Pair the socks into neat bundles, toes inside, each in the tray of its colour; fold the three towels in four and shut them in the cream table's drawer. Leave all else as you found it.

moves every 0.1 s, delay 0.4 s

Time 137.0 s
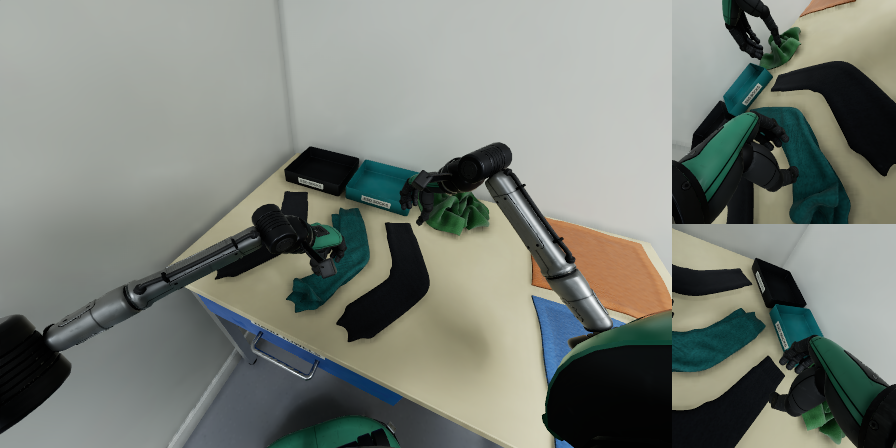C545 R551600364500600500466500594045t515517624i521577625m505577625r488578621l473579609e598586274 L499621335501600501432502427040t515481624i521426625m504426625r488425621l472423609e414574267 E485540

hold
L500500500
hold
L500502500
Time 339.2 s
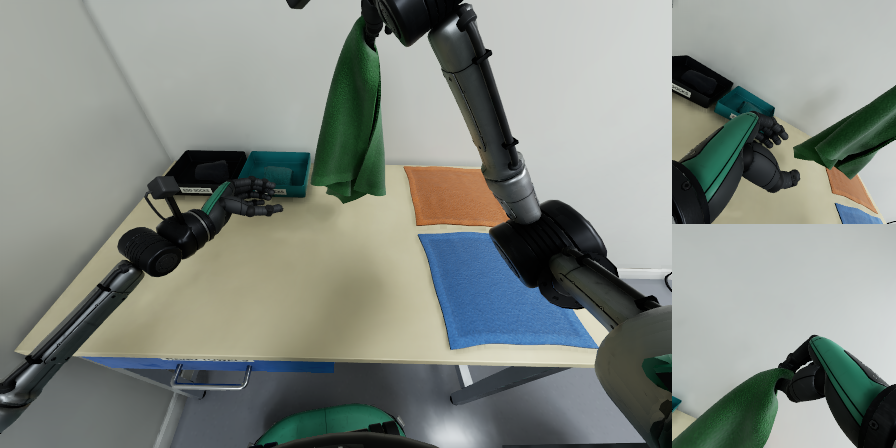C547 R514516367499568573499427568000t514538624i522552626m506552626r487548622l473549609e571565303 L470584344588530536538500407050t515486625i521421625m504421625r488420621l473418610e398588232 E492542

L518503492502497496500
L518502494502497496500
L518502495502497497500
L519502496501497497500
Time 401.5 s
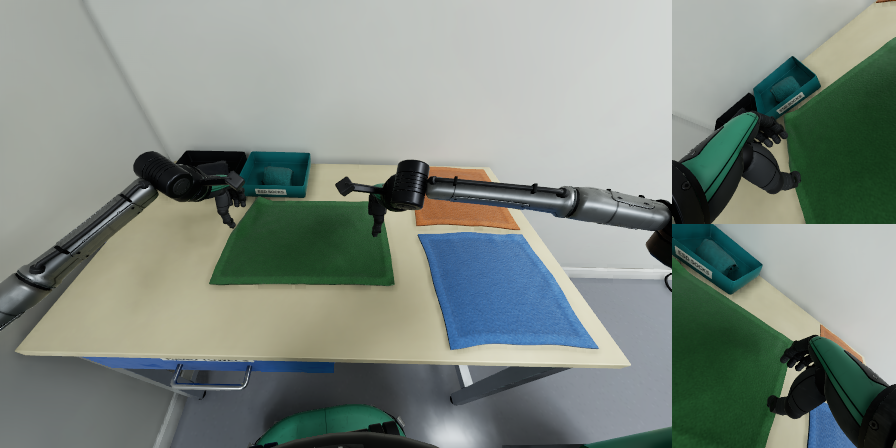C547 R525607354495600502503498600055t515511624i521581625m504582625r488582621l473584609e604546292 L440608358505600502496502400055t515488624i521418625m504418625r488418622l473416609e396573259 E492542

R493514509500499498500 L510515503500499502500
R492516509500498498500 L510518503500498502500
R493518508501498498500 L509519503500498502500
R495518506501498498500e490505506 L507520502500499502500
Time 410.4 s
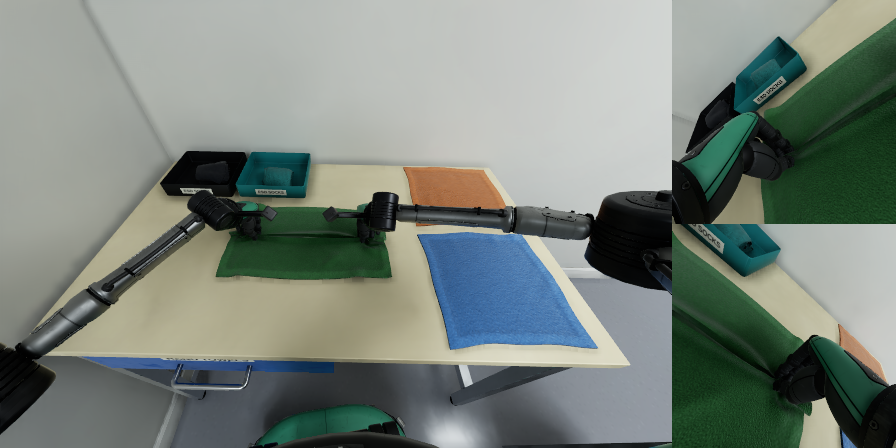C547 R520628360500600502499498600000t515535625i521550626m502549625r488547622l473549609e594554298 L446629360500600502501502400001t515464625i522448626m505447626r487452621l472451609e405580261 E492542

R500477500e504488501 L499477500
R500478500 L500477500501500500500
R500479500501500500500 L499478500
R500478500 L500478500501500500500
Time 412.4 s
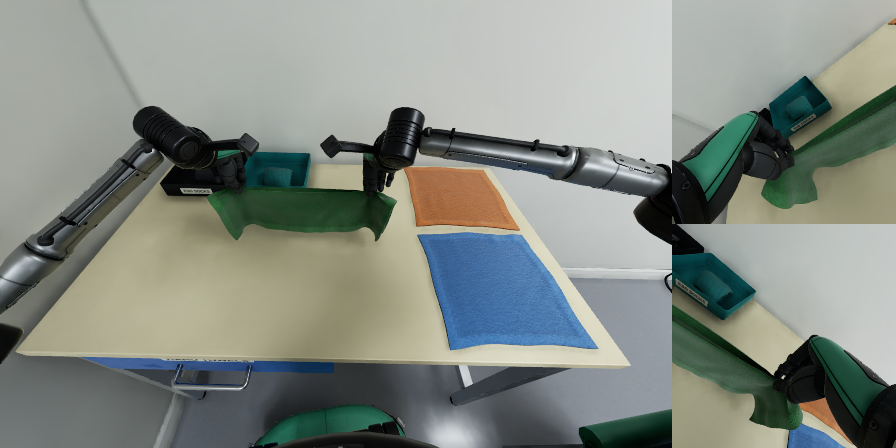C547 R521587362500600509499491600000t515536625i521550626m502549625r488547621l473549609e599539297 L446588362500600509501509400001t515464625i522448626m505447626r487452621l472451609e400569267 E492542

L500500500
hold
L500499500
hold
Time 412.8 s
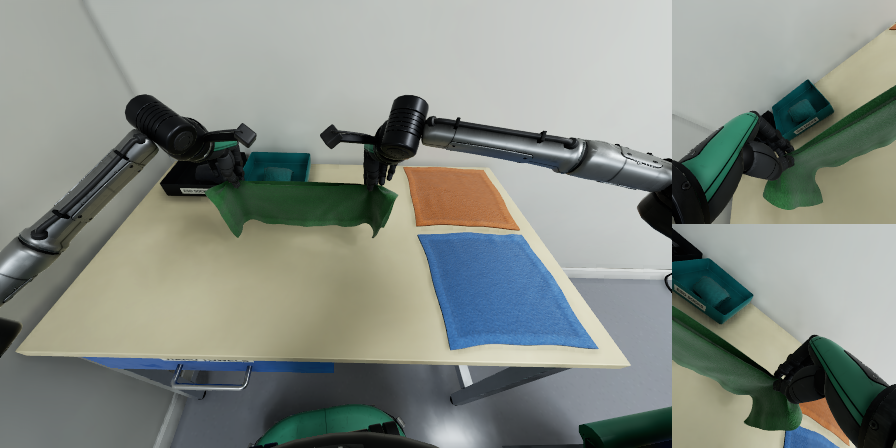C547 R520584363500599510499490599000t515536625i521550626m502549625r488547622l473549609e599538297 L446585362500599510501510401001t515464625i522448626m505447626r487452621l472451609e400568268 E492542

hold
hold
hold
hold
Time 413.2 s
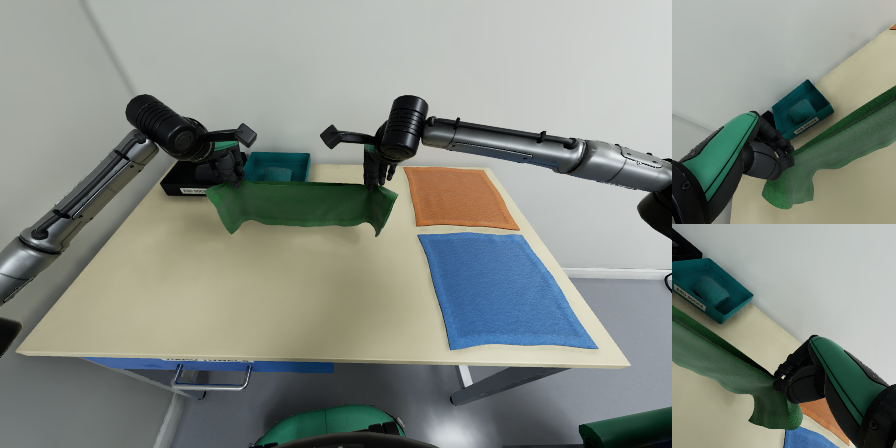C547 R520584363500599510499490599000t515536625i521550626m502549625r488547622l473549609e599538297 L446585362500599510501510401001t515464625i522448626m505447626r487452621l472451609e400568268 E492542

hold
hold
hold
hold
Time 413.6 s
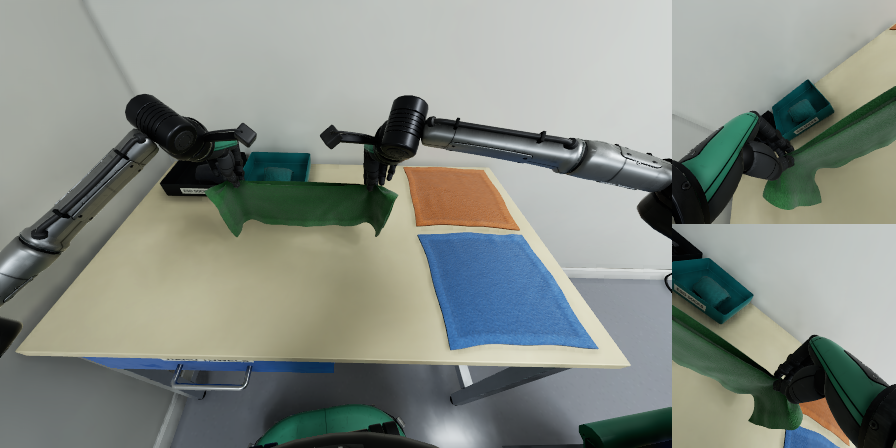C547 R520584363500599510499490599000t515536625i521550626m502549625r488547622l473549609e599538297 L446585362500599510501510401001t515464625i522448626m505447626r487452621l472451609e400568268 E492542

hold
hold
hold
hold
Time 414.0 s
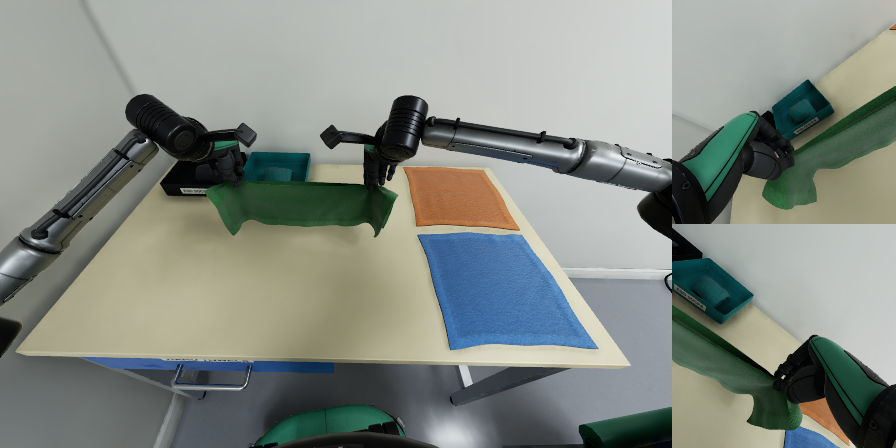C547 R520584363500599510499490599000t515536625i521550626m502549625r488547622l473549609e599538297 L446585362500599510501510401001t515464625i522448626m505447626r487452621l472451609e400568268 E492542

hold
hold
hold
Rm503489494
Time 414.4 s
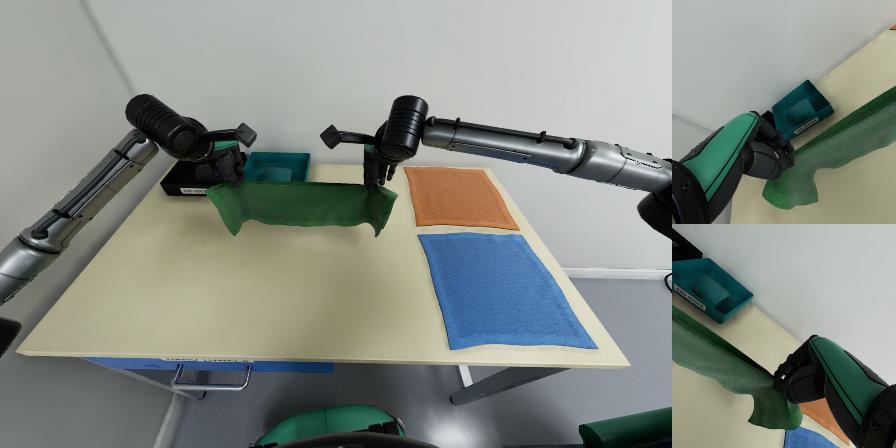C547 R520584363500599510499490599000t515536625i521550626m502549625r488547622l473549609e599538297 L446585362500599510501510401001t515464625i522448626m505447626r487452621l472451609e400568268 E492542

hold
hold
hold
hold
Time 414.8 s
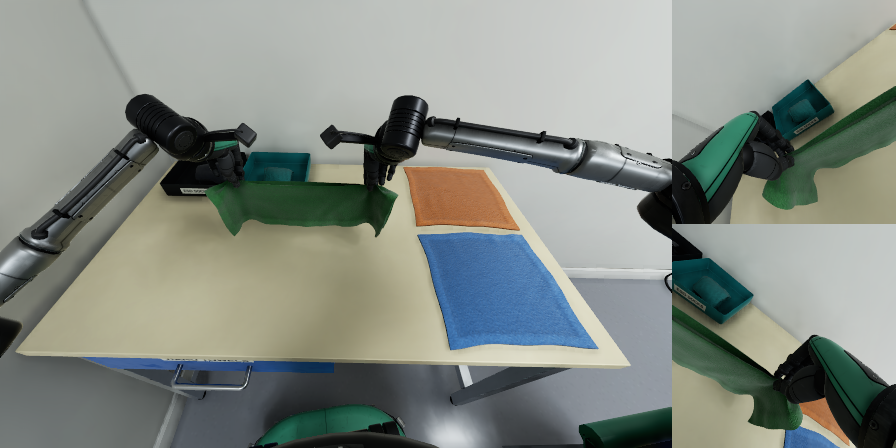C547 R520584363500599510499490599000t515536625i521550626m502549625r488547622l473549609e599538297 L446585362500599510501510401001t515464625i522448626m505447626r487452621l472451609e400568268 E492542

hold
hold
hold
hold
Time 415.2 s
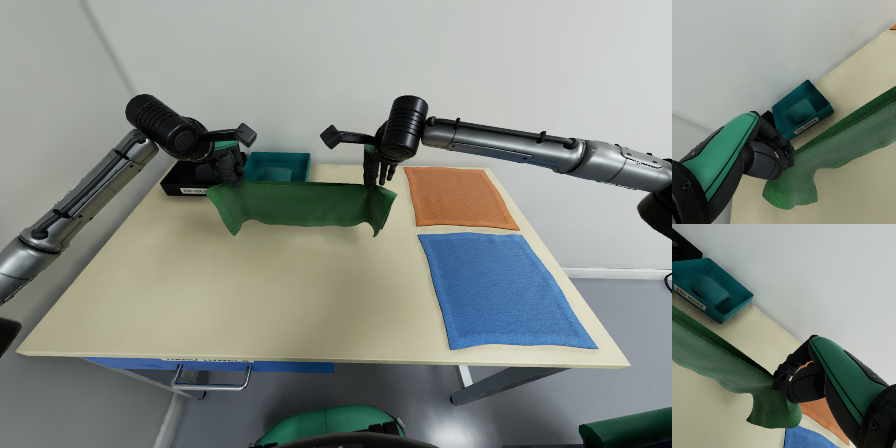C547 R520584363500599510499490599000t516536625i522550626m506550626r488547622l473549609e599538297 L446585362500599510501510401001t515464625i522448626m505447626r487452621l472451609e400568268 E492542

hold
hold
hold
hold
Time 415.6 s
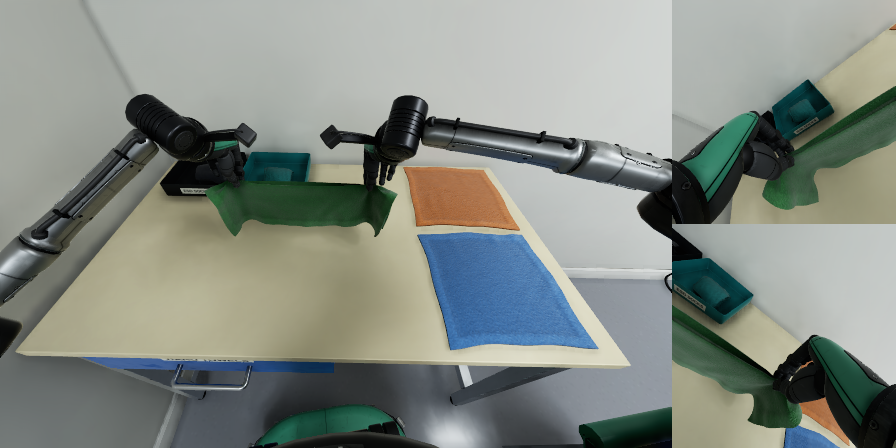C547 R520584363500599510499490599000t516536625i522550626m506550626r488547622l473549609e599538297 L446585362500599510501510401001t515464625i522448626m505447626r487452621l472451609e400568268 E492542

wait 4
R500499496 L500500496
R500499492 L499500492
R500500486 L499500488
R500500482499500500500 L499500484499500500500
R499501479 L499502481
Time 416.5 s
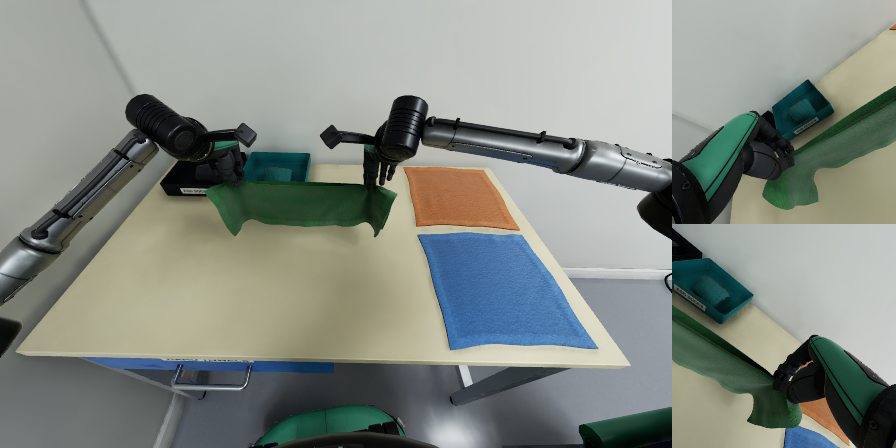C547 R520584363500599510499490599000t516536625i522550626m506550626r488547622l473549609e599538297 L446585362500599510501510401001t515464625i522448626m505447626r487452621l472451609e400568268 E492542

R500502478498500500500 L499503480499500500500
R499504478e506498496 L499504480
R499504479 L499504481498501500500e489498488
R500504481499501500500 L499506482
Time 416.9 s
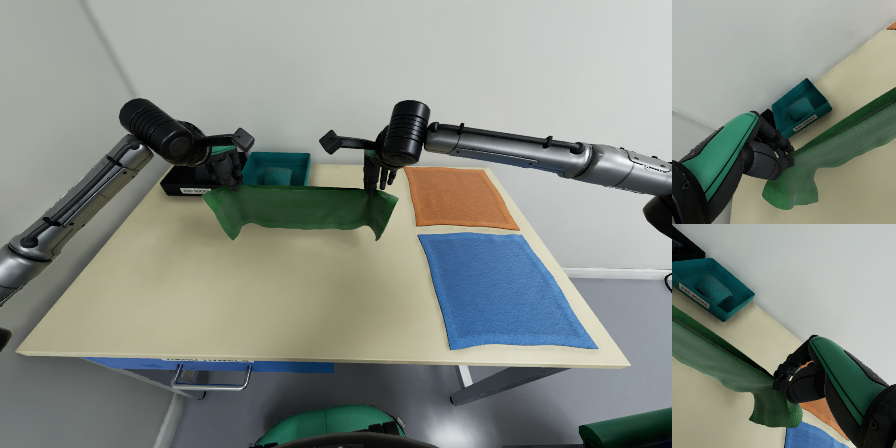C547 R520584358500599510499490599000t516536625i522550626m506550626r488547622l473549609e601539296 L446585358500600510501510400001t515464625i522448626m505447626r487452621l472451609e398569265 E492542

R500505482498501500500 L499506483
R500509483497500500500 L499510483498500500500
R499512484497500500500 L499512484497500500500
R500515488497500500500 L499515489496500500500
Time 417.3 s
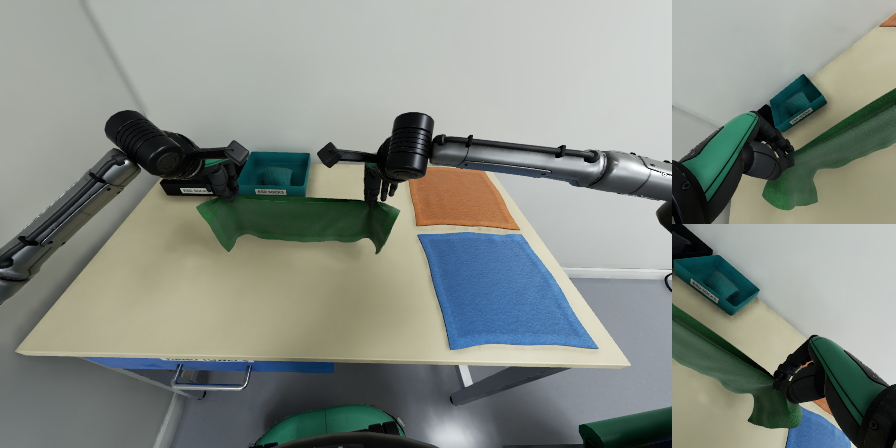C547 R520585349500600509499491600000t516536625i522550626m506550626r488547622l473549609e603538294 L445587350500600508500508400001t515464625i522448626m505447626r487452621l472451609e394569260 E492542

R500517494497500500500 L499517495497500500500
R501517504497500499500 L500517504497500500500
R501516512 L500517511
R501516517498500500500 L501515517498500500500
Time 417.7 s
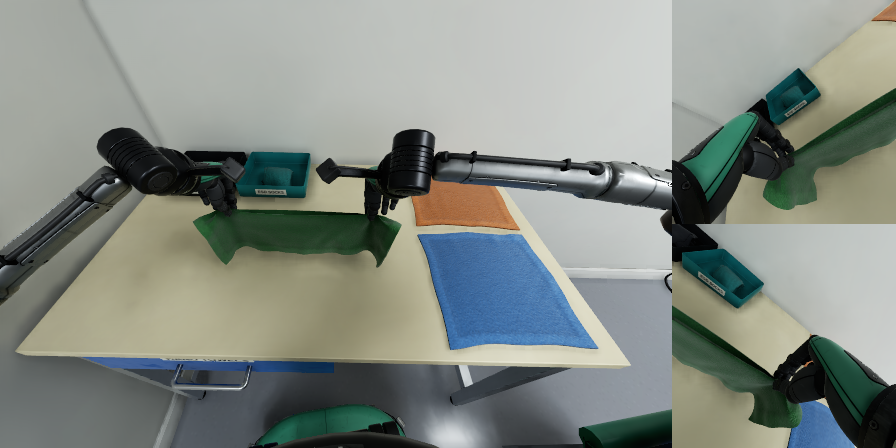C547 R520589343500600506500494600000t516536625i522550626m506550626r488547622l473549609e604540293 L445591343500600506500506400001t515464625i522448626m505447626r487452621l472451609e391569255 E492542

R501516519498500500500 L500515519498500500500
R501515519498500500500 L501514519498500500500
R501514517498499500500 L500515517498500501500
R501514517e495502504 L501514517
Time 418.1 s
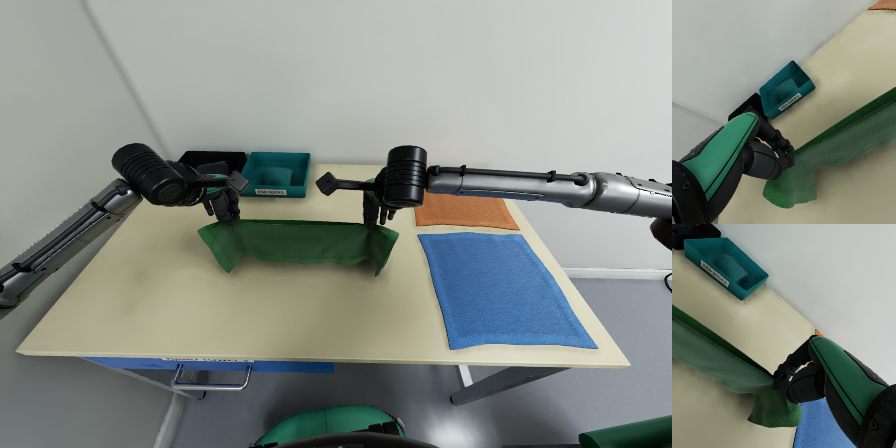C547 R520595343501600502500498600000t516536625i522550626m506550626r488547622l473549609e603542294 L445597344500600502500502400001t515464625i522448626m505447626r487452621l472451609e392571255 E492542

R501514517499500500500e495502504 L501514516499500500500
R501514517499500500500e493503505 L501514516499500500500
R501514517498500500500 L500514517498500500500
R501514517 L500514517
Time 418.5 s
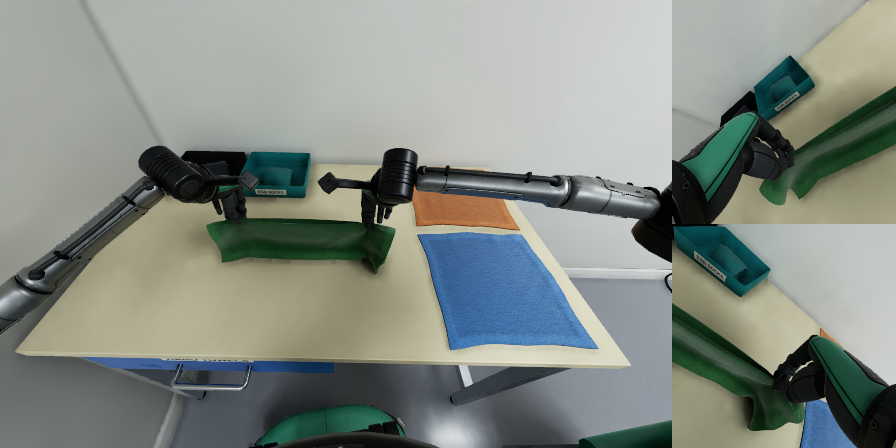C547 R520602350500600499500501600000t516536625i522550626m506550625r488547622l473549609e600544295 L445604351500600499500499400001t515464625i522448626m505447626r487452621l472451609e397573260 E492542

R501513517499500500500 L500513517499500500500
R502514517499500500500 L501513516499500500500
R501513517498500500500 L501513516499500500500
R501514517 L500514516499500501500
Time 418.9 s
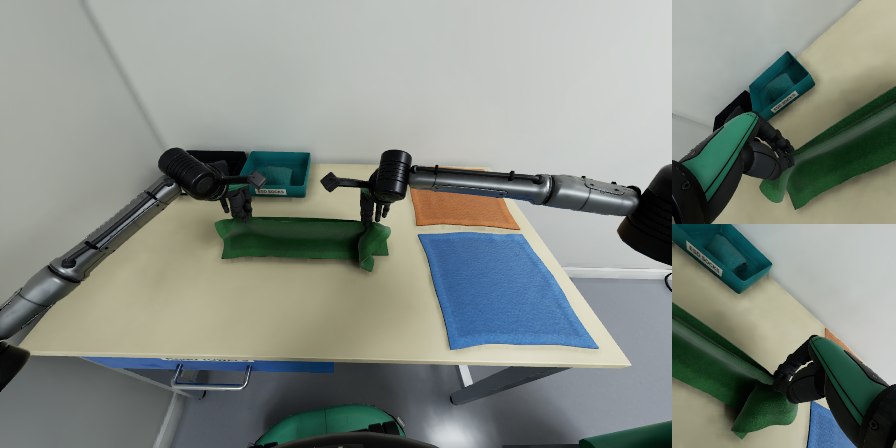C547 R520607356500600497500503600000t516536625i522550626m506549625r488547622l473549609e598545297 L446609357500600496500496400001t515464625i522448626m505447626r487452621l472451609e401574264 E492542

R501513518499500500500 L500514516499500501500
R502513518499500500500 L501513517499500500500
R501513518 L501513517499500500500
R501513518499500500500 L501513517499500500500
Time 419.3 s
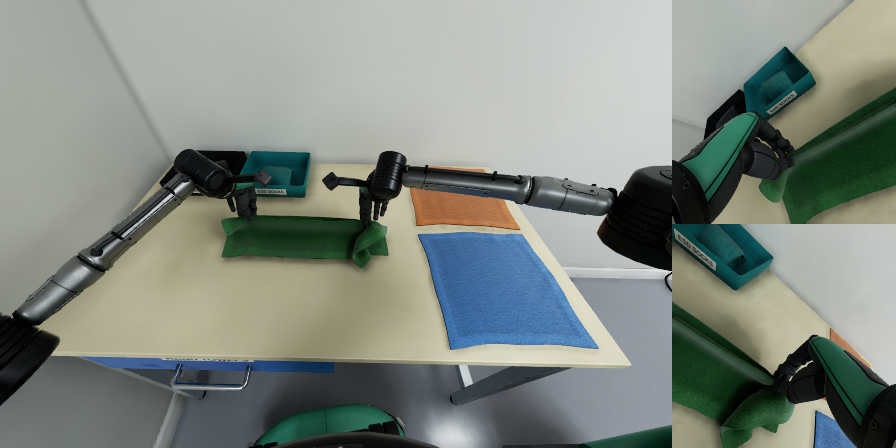C547 R521613363500600494500506600000t516536625i522550626m506549625r488547622l473549609e594547299 L446615364500600494500494400001t515464625i522448626m505447626r487452621l472451609e406575268 E492542

R501513517e488502505 L500513517499500500500
R501511516 L500511516
R501509514500500500500 L501510513
R501507511 L501507510500500501500
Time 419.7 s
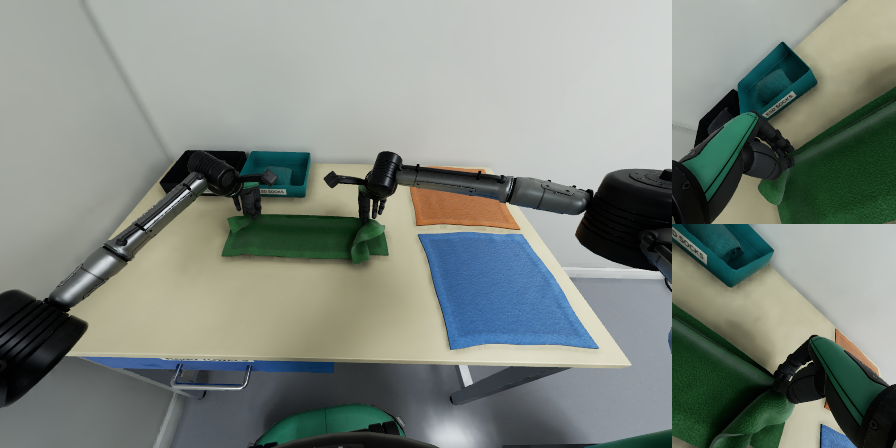C547 R521619370500600492500508600000t516535625i522550626m506549625r488547622l473549609e590550301 L446620371500600492500492400001t515464625i522448626m505447626r487452621l472451609e412574273 E492542

R501505508 L500505507
L500502504
hold
hold
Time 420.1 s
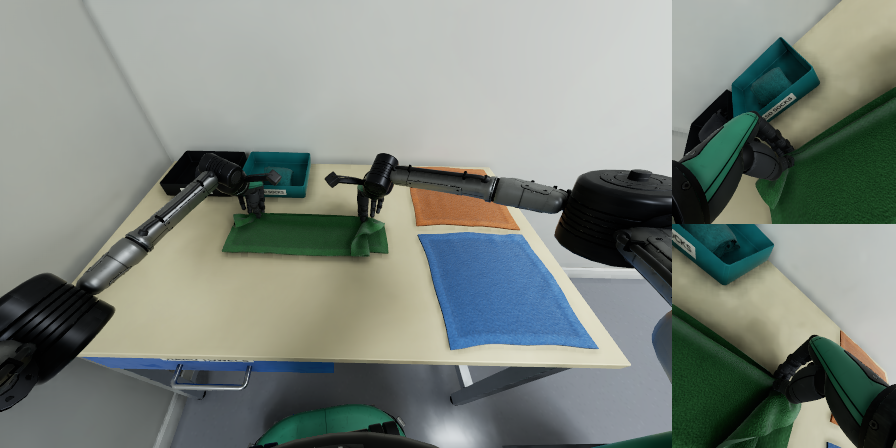C547 R521624376501600491500509600000t516535625i522550626m506549625r488547622l473549609e585551303 L446625377500600491500491400001t515464625i522448626m505447626r487452621l472451609e418573277 E492542

hold
hold
hold
hold
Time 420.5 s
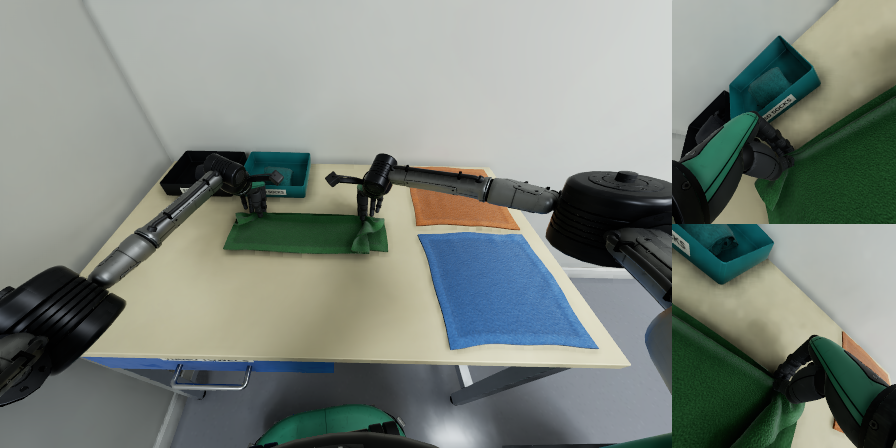C547 R521625379500600491500509600000t516535625i522550626m506549625r488547622l473549609e583552303 L446627379500600491500491400001t515464625i522448626m505447626r487452621l472451609e420572279 E492542

Rt505543477i496476487l500501500 Lt506458478i497525488
R500500501t503531486i498486493m498496496r499506501l498506501 Lt504469486i498515493m500506495r499494501l499494501
R501499502t500506496i499505499m499512500r499513501l498517501 L500499502t501494497i499495499m499492499r499483502l498485501
R500499503t498487500i499519500m498521501r499523501l500523500 L500499503t500513500i499483500m499481500r500479501l500479500
R500499503t498484500i498520500m500517500r500517500l501519499 L500499503t499516500i497480499m500483499r500486500
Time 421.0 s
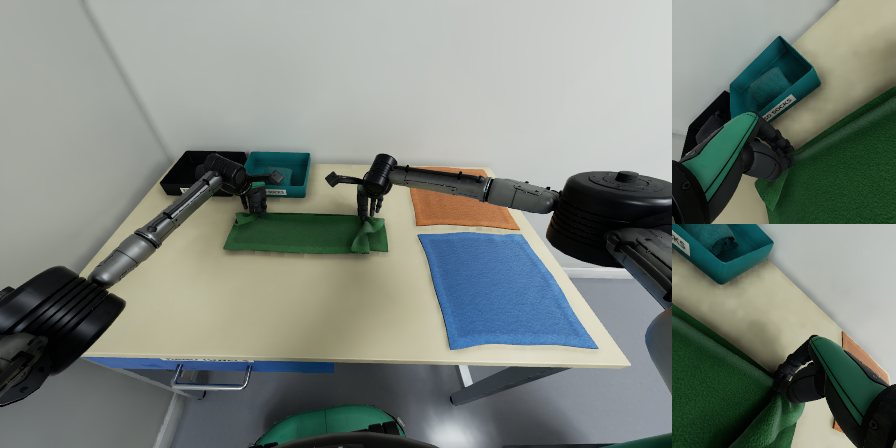C547 R521625379500600492500508600000t516535625i522550626m506549625r488547622l473549609e583552303 L446627379500600491500491400001t515464625i522448626m505447626r487452621l472451609e420572279 E492542

R500499503501500501500t499482500i498519498m499514499r501509499l501509499 L500499503501500500500t500518500i498482498m500487499r501492498
R500499503t500492499i499508499m500505499r501506499l500504499 L501499503t500508500i500492499m500496499r501494499l501494499
R500498503t500499500i500501500l500502500 L501499503t500501500i500499500l501496500
Rm500500501 L500499502r500497500
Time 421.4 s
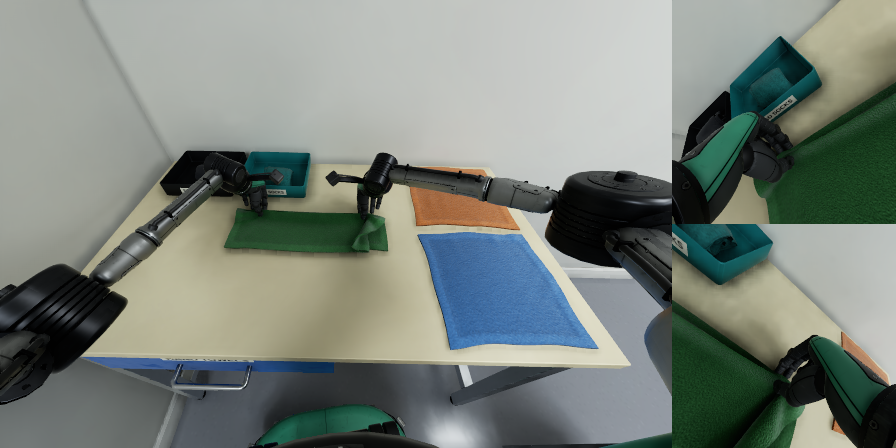C547 R521625379501600491500509600016t515532624i522562626m504564626r487563623l472567610e583552303 L446627380500600491500491400016t515468624i521439626m504435626r487435623l471434610e421572280 E492542

R500499503 L500499503
R500499503i500499500 L500499503501500500500
R500499503501500500500
L500499501
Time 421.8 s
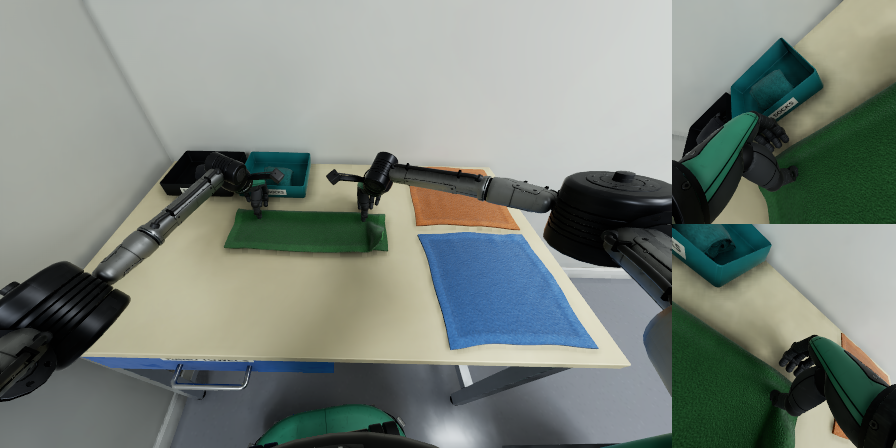C547 R521625381500600492500508600038t515520624i521574625m504572625r488572622l472574609e583552304 L446626381500600492500492400037t515479624i521427625m504427625r488428622l472426609e422572280 E492542

R500499501 L500499501
hold
hold
hold
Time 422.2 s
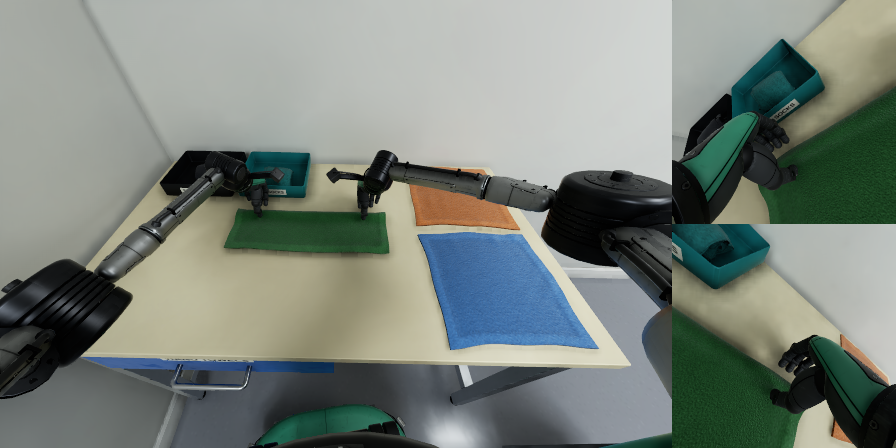C547 R521624382500600493500507600036t515521625i521572625m504572626r488572622l472575609e582552304 L446626382500600493500493400036t515478624i521428625m504427625r487428621l473426609e422571281 E492542

R500497499 L500496500
R500493499 L500493500501500500500
R500488500501500500500 L500488500
R500485500502500500500 L500486499502500500500
R500482500503500500500 L500482499502500500500
